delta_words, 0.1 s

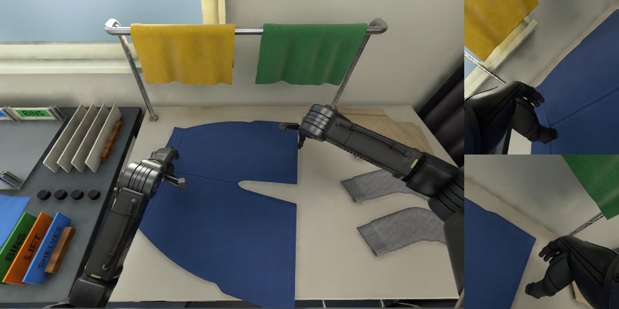R 227 523 461, 2 100 4, 35 -5 94, 52, tips 13 7 105, 18 72 106, 3 72 105, -10 72 102, -23 70 93. L -182 552 370, 0 97 24, -2 24 -97, 52, tips 13 -8 105, 18 -72 106, 3 -72 105, -10 -72 102, -23 -70 93. Base. Head 0 53. Camera 1392, 0 80 60, 100 0 0

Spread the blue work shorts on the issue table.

R left 13 down 6 away 28 ccw 3 close 1t500500500i500500500m500501500l499504499 L left 24 up 3 away 49 tipnear 2 cw 2t500500500i500500500m500499500r500500500l499496499 B500500500
